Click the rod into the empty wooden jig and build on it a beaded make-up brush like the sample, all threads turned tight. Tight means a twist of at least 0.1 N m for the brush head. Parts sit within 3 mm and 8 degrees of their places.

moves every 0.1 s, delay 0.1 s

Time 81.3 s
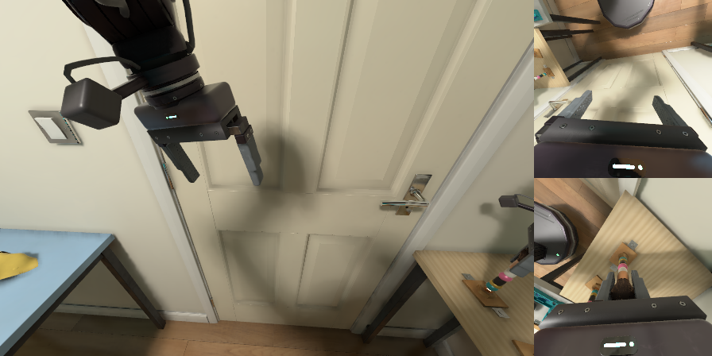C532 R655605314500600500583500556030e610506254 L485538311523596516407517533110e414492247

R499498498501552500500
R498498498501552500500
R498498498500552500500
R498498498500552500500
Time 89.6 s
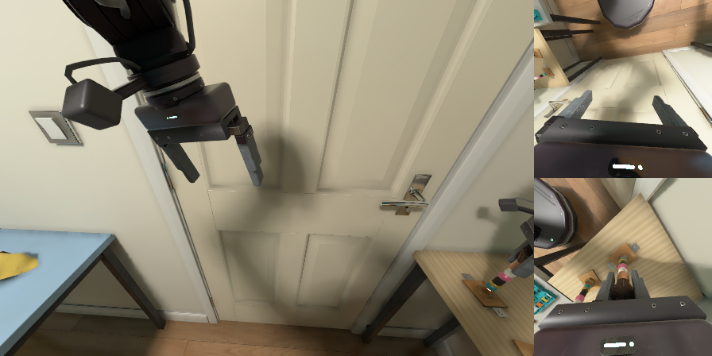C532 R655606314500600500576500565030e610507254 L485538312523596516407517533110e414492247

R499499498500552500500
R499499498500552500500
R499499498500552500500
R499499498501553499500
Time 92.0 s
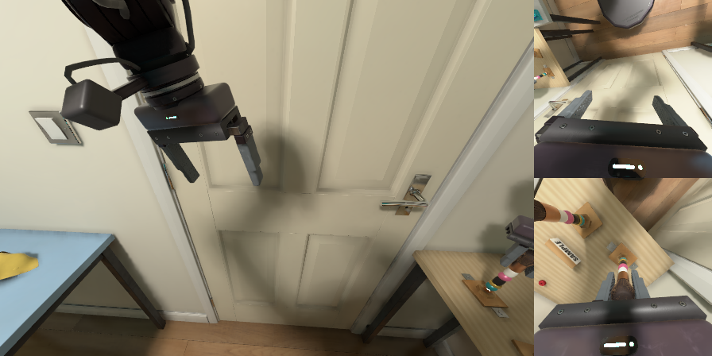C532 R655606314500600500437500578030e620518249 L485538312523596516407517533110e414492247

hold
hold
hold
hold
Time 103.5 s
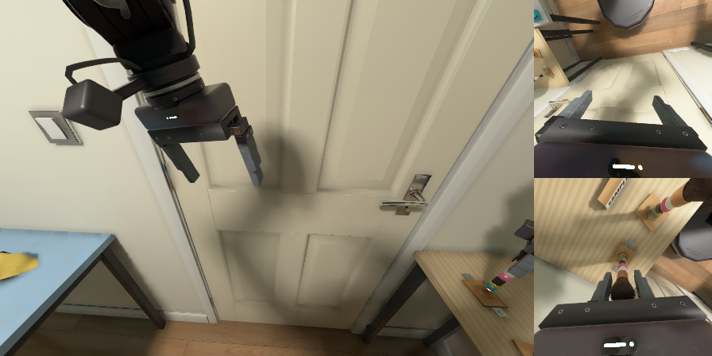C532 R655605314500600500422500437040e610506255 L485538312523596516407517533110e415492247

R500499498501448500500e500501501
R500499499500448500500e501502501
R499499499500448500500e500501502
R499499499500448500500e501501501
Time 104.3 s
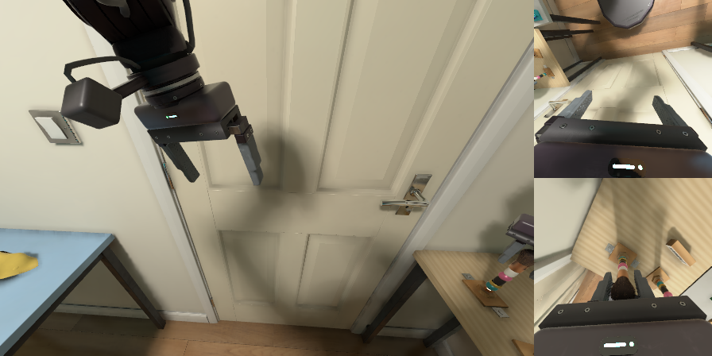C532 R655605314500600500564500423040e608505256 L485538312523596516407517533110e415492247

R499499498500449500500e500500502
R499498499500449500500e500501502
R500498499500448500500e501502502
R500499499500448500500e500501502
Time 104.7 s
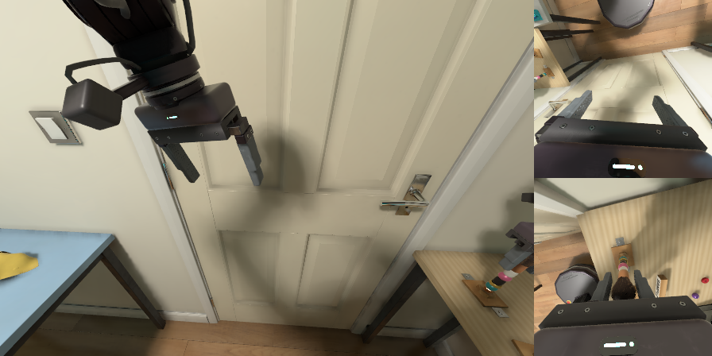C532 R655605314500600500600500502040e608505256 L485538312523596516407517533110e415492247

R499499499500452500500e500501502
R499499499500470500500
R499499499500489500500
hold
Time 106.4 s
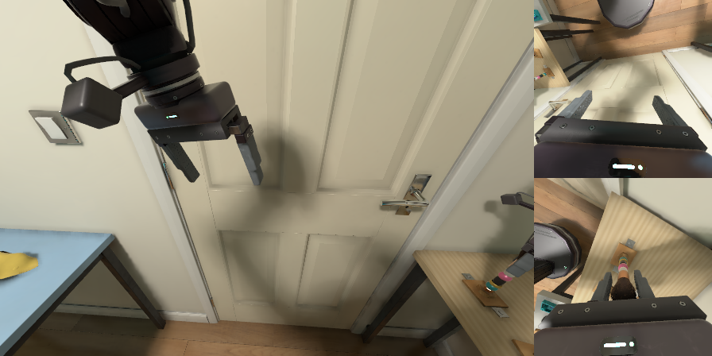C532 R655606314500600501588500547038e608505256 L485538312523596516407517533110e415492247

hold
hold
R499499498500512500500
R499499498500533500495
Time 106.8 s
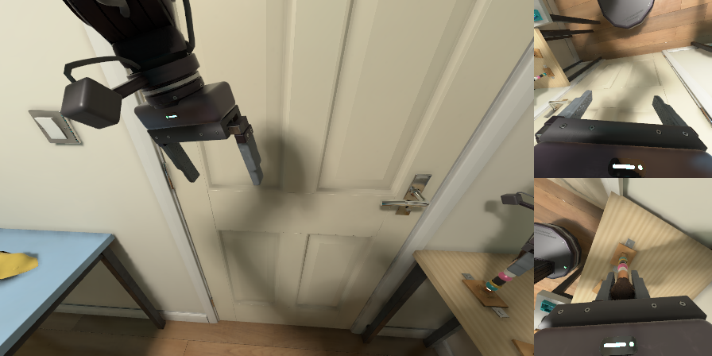C532 R655605314500600500591500541030e608505255 L485538312523596516407517533110e415492247

R499499499500546500500
R499499499500550500500
R499499499500550500500
R499499499500550500500
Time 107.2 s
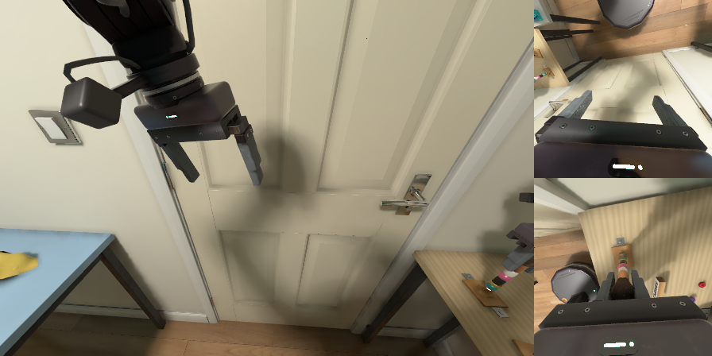C532 R655606314500600500597500478030e612508253 L485538312523596516407517533110e415492247

R499499499500550500500
R499499499500551500500
R499498498500551500500
R499498498500550500500
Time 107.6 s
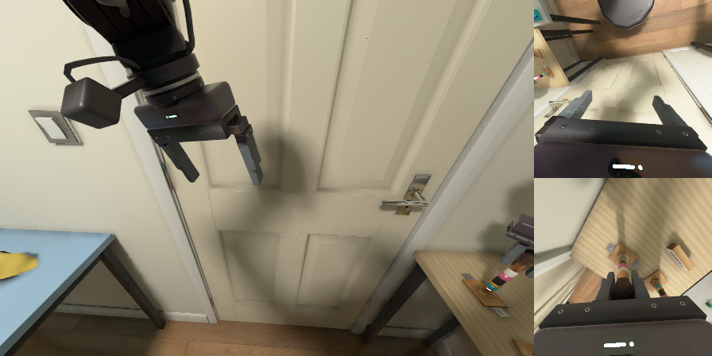C532 R655606314500600500545500411030e618516249 L485538312523596516407517533110e414492247

R499498499500550500500e506509499
R499498499500551500500e502503501
R499498499500551500500e501502501
R499498499500551499500e500500502
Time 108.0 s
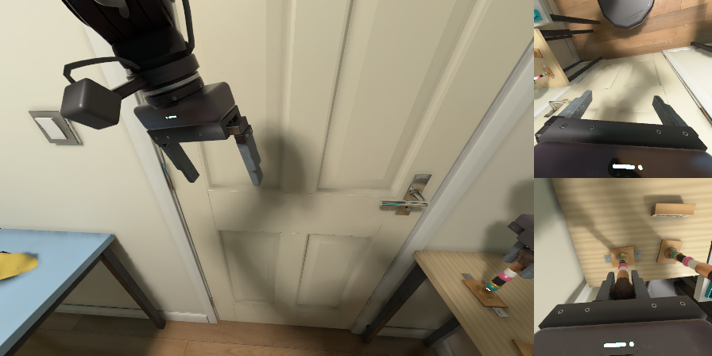C532 R655606314500600500470500405030e620518249 L485538312523596516407517533110e414492247

R499498498500550500500e499499502
R499498498500550500500e500501501
R499498498500551500500e500501502
R499498498500552500500e499499502
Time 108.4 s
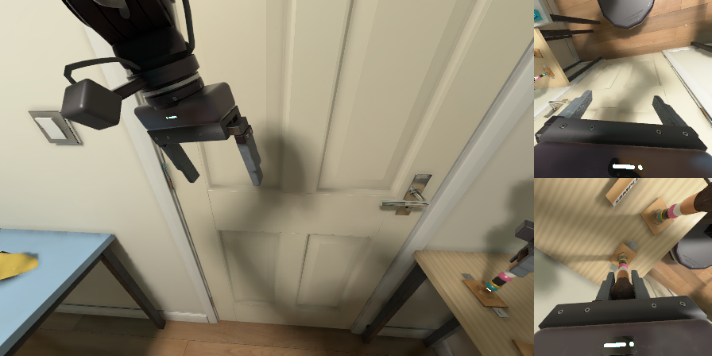C532 R655606314500600500412500452030e620518249 L485538311523596516407517533110e414492247

R499498498500551500500e500501502
R498499499500551500500e500501502
R498499499500540500500
R499499499500520500500e500501501
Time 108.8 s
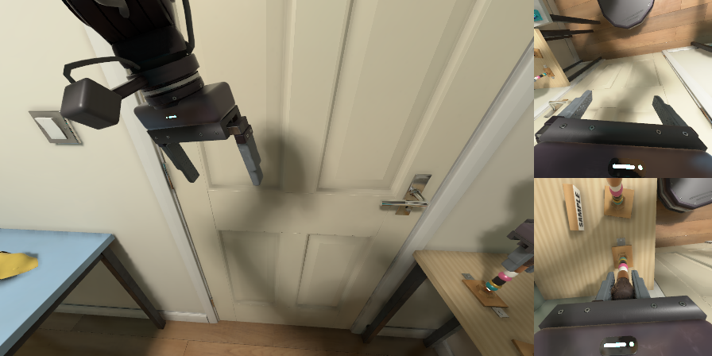C532 R655606314500600500401500515030e620518249 L485538312523596516407517533110e414492247

R499499499
hold
hold
R499499498500523500500e500500501
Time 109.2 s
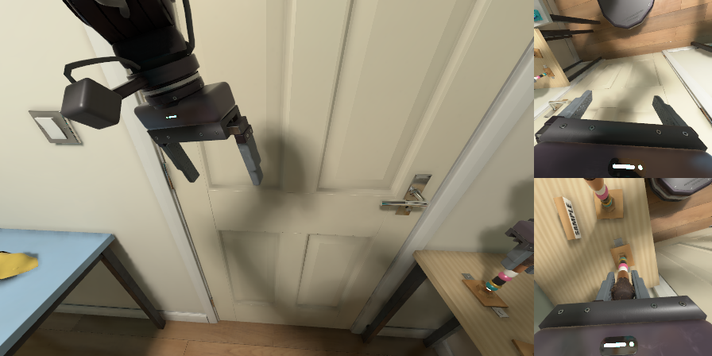C532 R655605314500600500403500525030e620518249 L485538312523596516407517533110e414492247

R499499498500542499500
R499499499500531499500
R499499499501511500500
R499499499e499499502
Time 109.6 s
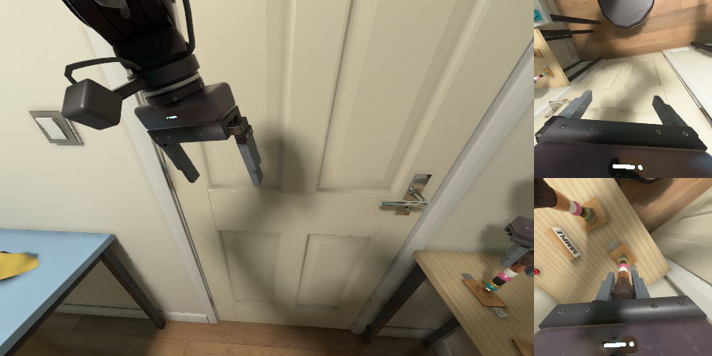C532 R655606314500600500421500561030e621519248 L485538312523596516407517533110e414492247

R499499499500501500500
hold
hold
R499499499500500500521
hold
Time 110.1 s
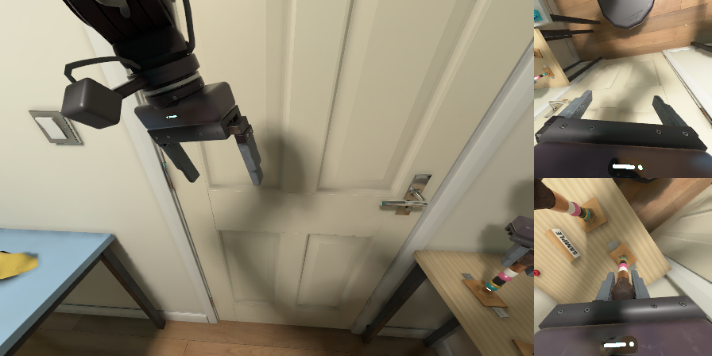C532 R655605314500600500421500561030e620519249 L485538312523596516407517533110e415492247

hold
hold
hold
hold
R499497498
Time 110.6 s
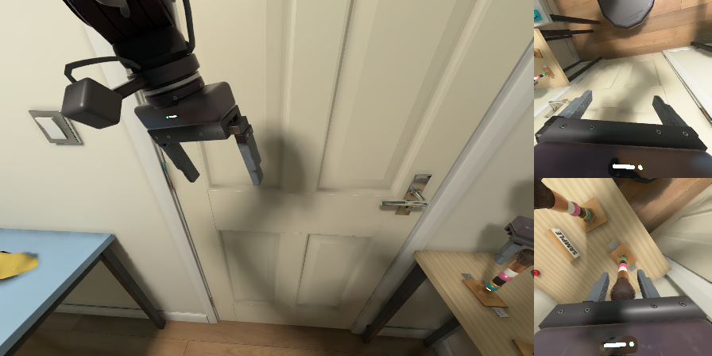C532 R655605314500600500421500561051e620519249 L485538312523596516407517533110e415492247

R499488498e494491502
R498475499e488482503
R494461499501500499500e484477500
R488452498502500498500
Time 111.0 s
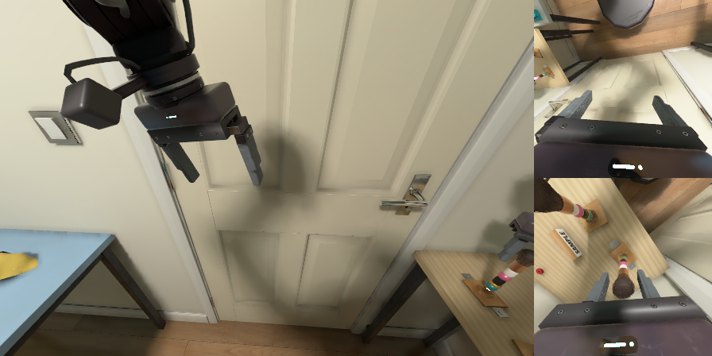C532 R655600314500600500421500561051e617515249 L485538312523596516407517533110e414492247

R478454496503500496500
R468463495504500494500
R459483494505500493500
R455504494506500492500e501504466
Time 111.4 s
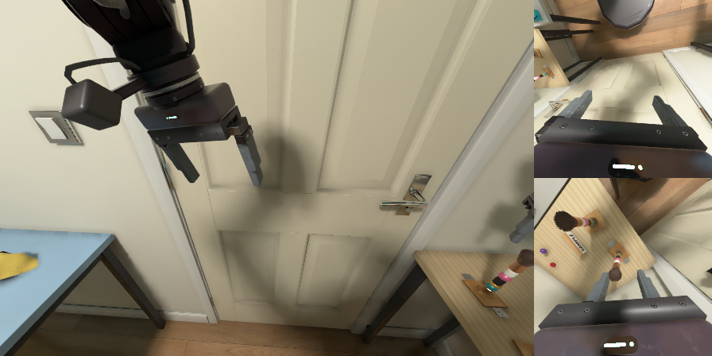C532 R646582313506600505421502561051e611506240 L485538312523596516407517533110e415492247

R458517495506500492500
R465521496505500494500
R475518497503500496500
R485512497502500498500
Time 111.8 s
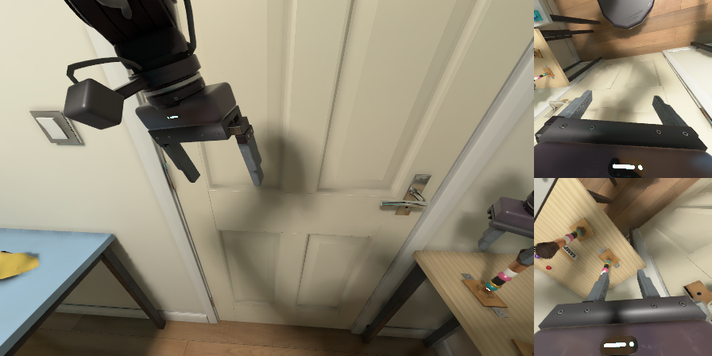C532 R627588311519597513422507562051e613510228 L485538312523596516407517533110e415492247

R492505498
hold
R499499499
hold
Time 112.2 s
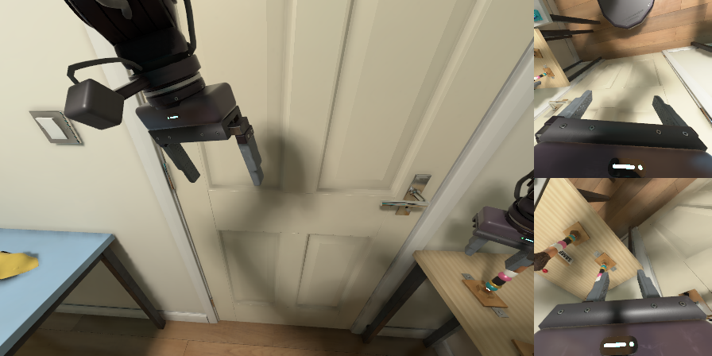C532 R624590311520597515422507562051e614511227 L485538312523596516407517533110e415492247

hold
hold
hold
hold
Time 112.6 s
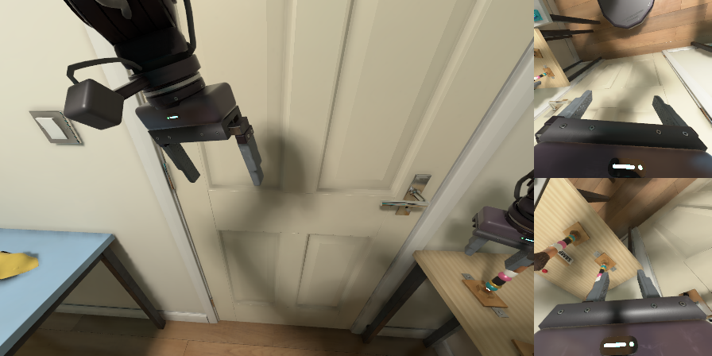C532 R624590311520597515422507562051e614511227 L485538312523596516407517533110e415492247

hold
hold
hold
hold
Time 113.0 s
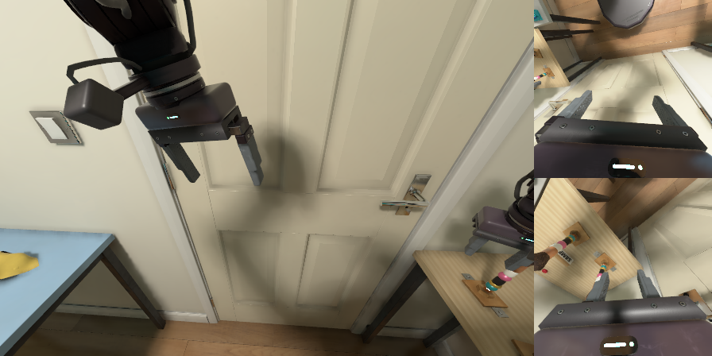C532 R624590311520597515422507562051e614511227 L485538312523596516407517533110e415492247

done
